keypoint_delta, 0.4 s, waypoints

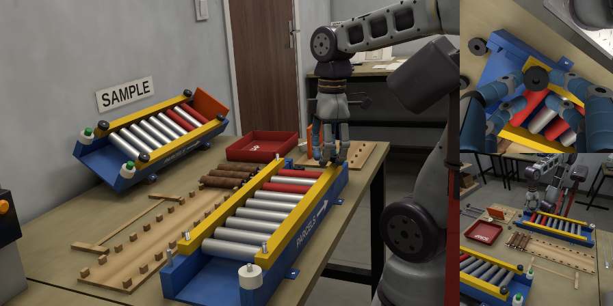R 189 345 992, -9 100 -1, 12 0 -99, 26, tips 18 -21 147, 18 21 146, -18 19 146, -18 -20 146. Camera 434, -3 30 95, 99 10 0

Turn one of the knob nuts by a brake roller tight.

R500500499504500483497500520t500520491i500473488m500473487r500527488
